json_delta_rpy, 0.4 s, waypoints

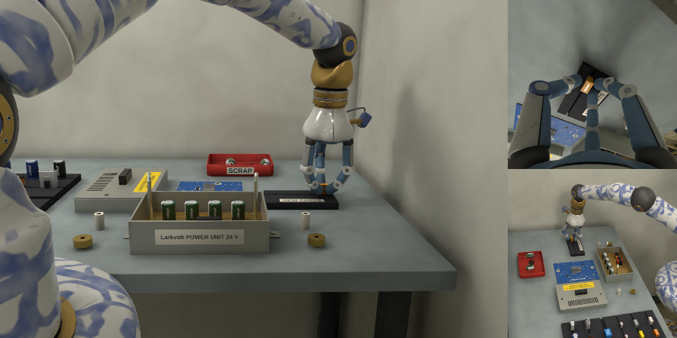R 629 -206 34, 5 2 -100, -95 -31 -6, 17, tips 0 -27 146, 10 6 147, -10 6 146. Base. Camera -151 -278 274, 93 25 -26, 26 -97 2

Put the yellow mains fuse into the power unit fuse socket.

{"arm": {"position": {"x": 0.1, "y": 0.6, "z": -0.3}, "grip": 0.00, "thumb": {"thumb_x": 0.0, "thumb_y": 14.5, "thumb_z": -2.0}, "index": {"index_x": -8.0, "index_y": -4.0, "index_z": -4.0}, "middle": {"middle_x": 8.0, "middle_y": -5.0, "middle_z": -4.0}}, "base": {"forward": -0.1, "left": 0.0, "turn_left": 0.0}}
